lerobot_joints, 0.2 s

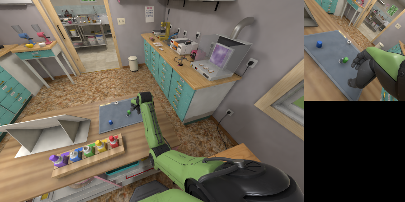R joints 27 -11 95 -87 -17, 597 -55 139, -1 0 -100, 95 32 -1, 36, tips 15 21 124, 24 72 125, 6 72 125, -10 40 66. Torso joints 793. Base. Head -17 46. Camera 127 -24 709, 66 -21 -72, -30 -95 0
{"j1.pos": 27.0, "j2.pos": -11.1, "j3.pos": 94.6, "j4.pos": -86.8, "j5.pos": -16.6, "grip.pos": 37, "thumb_x.pos": 14.8, "thumb_y.pos": 21.3, "thumb_z.pos": 124.2, "index_x.pos": 24.2, "index_y.pos": 71.9, "index_z.pos": 125.1, "middle_x.pos": 6.1, "middle_y.pos": 72.0, "middle_z.pos": 124.8, "ring_x.pos": -9.9, "ring_y.pos": 39.8, "ring_z.pos": 66.2, "t1.pos": 792.9, "forward.pos": 0.0, "left.pos": 0.0, "turn_left.pos": 0.0, "pan.pos": -17.3, "tilt.pos": 45.9}

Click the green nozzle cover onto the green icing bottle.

{"j1.pos": 32.0, "j2.pos": -12.2, "j3.pos": 79.7, "j4.pos": -76.6, "j5.pos": -17.2, "grip.pos": 38, "thumb_x.pos": 14.3, "thumb_y.pos": 21.4, "thumb_z.pos": 124.2, "index_x.pos": 24.2, "index_y.pos": 72.0, "index_z.pos": 125.1, "middle_x.pos": 6.1, "middle_y.pos": 72.0, "middle_z.pos": 124.7, "ring_x.pos": -9.9, "ring_y.pos": 39.8, "ring_z.pos": 66.3, "t1.pos": 792.9, "forward.pos": 0.0, "left.pos": 0.0, "turn_left.pos": 0.0, "pan.pos": -17.2, "tilt.pos": 45.9}
